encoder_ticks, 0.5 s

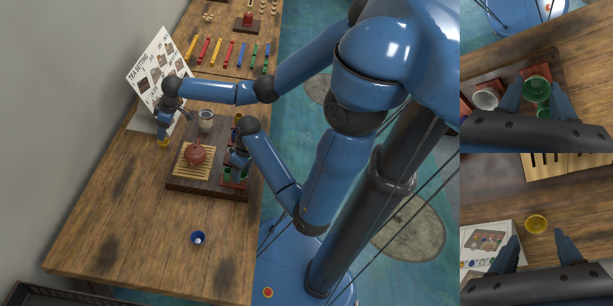R joints -16 34 57 -1 -80 5, 658 -54 86, 21 4 -98, -20 98 0, 60. L joints -38 -9 117 0 -108 19, 313 33 88, 0 0 -100, 32 95 0, 46. Torso joints 727. Base. Camera 161 761 985, 18 -66 -73, -94 -34 8
1865,2439,2700,2036,1143,2102,60,1615,1949,3378,2049,818,2266,46,727,0,0,2048

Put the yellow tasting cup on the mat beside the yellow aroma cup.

1866,2490,2498,2034,1292,2111,60,1615,1942,3352,2049,851,2266,40,727,0,0,2048
